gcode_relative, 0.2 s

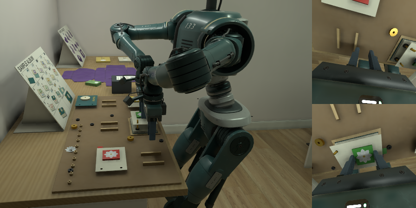R 273 -27 62, 1 0 -100, -1 -100 0, 55. L 269 189 74, 0 -1 -100, -2 -100 1, 28. Base. Camera 414 1057 527, -17 -92 -36, -99 17 3

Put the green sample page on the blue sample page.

T1 G91 G1 X0.1 Y-0.1 Z-10.2 A0.0 B0.0 C0.0 S51.3
